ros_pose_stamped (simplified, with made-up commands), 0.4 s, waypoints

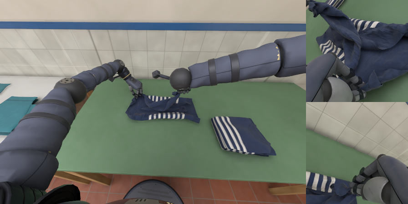R 573 -80 166, 22 -7 -97, 92 -33 23, 0, tips 15 48 124, 21 56 127, 3 49 126, -12 47 122, -27 49 109. L 637 188 40, -1 0 -100, 28 96 0, 0, tips 15 -36 125, 21 -51 126, 5 -52 126, -13 -47 121, -28 -49 109. Head 7 46. Camera 130 9 521, 69 8 -72, 12 -99 0
right_pose: {position: {x: 0.5726, y: -0.0796, z: 0.1656}, orientation: {x: 0.811, y: 0.573, z: 0.070, w: 0.092}}
right_gripper: {position: 0.0000}
right_thumb: {thumb_x: 0.0151, thumb_y: 0.0483, thumb_z: 0.1241}
right_index: {index_x: 0.0209, index_y: 0.0564, index_z: 0.1269}
right_middle: {middle_x: 0.0033, middle_y: 0.0491, middle_z: 0.1264}
right_ring: {ring_x: -0.0125, ring_y: 0.0475, ring_z: 0.1220}
right_little: {little_x: -0.0271, little_y: 0.0489, little_z: 0.1088}
left_pose: {position: {x: 0.6373, y: 0.1878, z: 0.0399}, orientation: {x: -0.140, y: -0.990, z: 0.001, w: 0.002}}
left_gripper: {position: 0.0004}
left_thumb: {thumb_x: 0.0145, thumb_y: -0.0361, thumb_z: 0.1252}
left_index: {index_x: 0.0213, index_y: -0.0509, index_z: 0.1258}
left_middle: {middle_x: 0.0049, middle_y: -0.0521, middle_z: 0.1258}
left_ring: {ring_x: -0.0129, ring_y: -0.0475, ring_z: 0.1214}
left_little: {little_x: -0.0277, little_y: -0.0494, little_z: 0.1088}
head: {pan: 0.122, tilt: 0.798}

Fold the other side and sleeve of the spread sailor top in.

right_pose: {position: {x: 0.5755, y: -0.0808, z: 0.1663}, orientation: {x: 0.712, y: 0.685, z: 0.115, w: 0.099}}
right_thumb: {thumb_x: 0.0190, thumb_y: 0.0804, thumb_z: 0.1073}
right_index: {index_x: 0.0194, index_y: 0.0342, index_z: 0.1172}
right_middle: {middle_x: 0.0051, middle_y: 0.0375, middle_z: 0.1198}
right_ring: {ring_x: -0.0125, ring_y: 0.0474, ring_z: 0.1220}
right_little: {little_x: -0.0270, little_y: 0.0489, little_z: 0.1087}
left_pose: {position: {x: 0.6373, y: 0.1881, z: 0.0399}, orientation: {x: -0.140, y: -0.990, z: 0.001, w: 0.002}}
left_gripper: {position: 0.0000}
left_thumb: {thumb_x: 0.0190, thumb_y: -0.0719, thumb_z: 0.1083}
left_index: {index_x: 0.0189, index_y: -0.0309, index_z: 0.1169}
left_middle: {middle_x: 0.0051, middle_y: -0.0423, middle_z: 0.1207}
left_ring: {ring_x: -0.0128, ring_y: -0.0470, ring_z: 0.1212}
left_little: {little_x: -0.0276, little_y: -0.0493, little_z: 0.1089}
